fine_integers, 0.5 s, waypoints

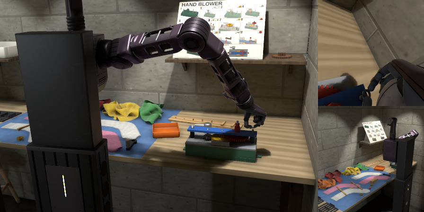R 145 -654 116, 0 0 -100, 51 -86 0, 6, tips 15 24 91, 16 47 92, 6 38 53, -8 36 47, -18 35 43. Base. Camera -1077 -582 579, 93 23 -29, 23 -97 -4
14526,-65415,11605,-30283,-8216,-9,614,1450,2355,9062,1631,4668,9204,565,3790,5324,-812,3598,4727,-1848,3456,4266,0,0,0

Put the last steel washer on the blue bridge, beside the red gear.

14434,-65625,11013,-30331,-8335,-2,0,1453,2523,8873,1694,4130,8894,567,3770,5386,-818,3607,4720,-1831,3457,4256,7,-13,-2
